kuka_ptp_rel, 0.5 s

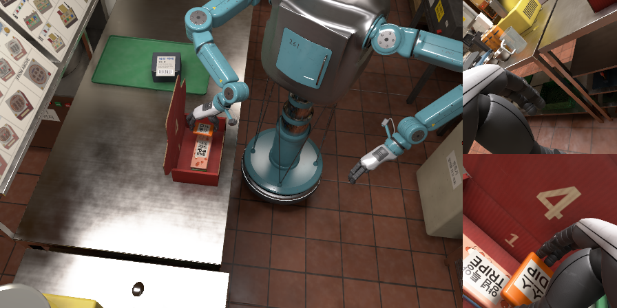R joints 85 20 -100 89 54 -102 130, 516 -152 969, -1 0 -100, 51 -86 0, 68, tips 15 8 124, 21 93 127, 4 90 125. L joints 38 105 -68 128 49 -13 35, 356 392 992, 13 -5 -99, -93 34 -14, 60, tips 15 -9 125, 21 -84 125, 4 -85 125. Torso joints 383. Base. Camera 1171 391 2115, -46 -29 -84, -59 80 4

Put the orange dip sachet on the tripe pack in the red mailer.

R: PTP_REL {A1 -7.23, A2 -8.56, A3 -0.44, A4 -18.98, A5 -5.15, A6 8.10, A7 -4.95}
R: GRIP(53.2)
L: PTP_REL {A1 0.11, A2 -0.22, A3 -0.25, A4 -0.15, A5 -0.27, A6 -0.02, A7 0.12}
L: GRIP(60.3)
SET_torso({t1 1.2})
